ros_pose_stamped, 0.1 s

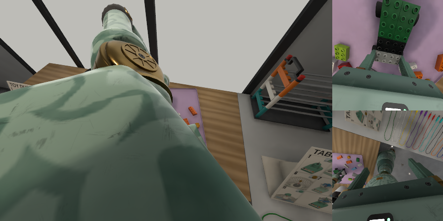R 390 -131 521, 0 0 -100, 0 -100 0, 110. L 172 522 54, 0 0 -100, 96 -29 0, 62. Base. Head 73 55. Camera 61 69 684, 17 55 -82, 96 -29 0
right_pose: {position: {x: 0.3905, y: -0.1305, z: 0.5213}, orientation: {x: 1.000, y: 0.000, z: -0.002, w: 0.001}}
right_gripper: {position: 0.1100}
left_pose: {position: {x: 0.1716, y: 0.5220, z: 0.0535}, orientation: {x: 0.804, y: 0.594, z: -0.001, w: 0.000}}
left_gripper: {position: 0.0624}
base: {forward: 0.0000, left: 0.0000, turn_left: 0.000}
head: {pan: 1.277, tilt: 0.962}

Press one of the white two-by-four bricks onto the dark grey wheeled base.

right_pose: {position: {x: 0.3908, y: -0.1301, z: 0.5212}, orientation: {x: 1.000, y: 0.000, z: -0.002, w: 0.001}}
left_pose: {position: {x: 0.1719, y: 0.5221, z: 0.0541}, orientation: {x: 0.804, y: 0.595, z: -0.001, w: 0.000}}
left_gripper: {position: 0.0774}
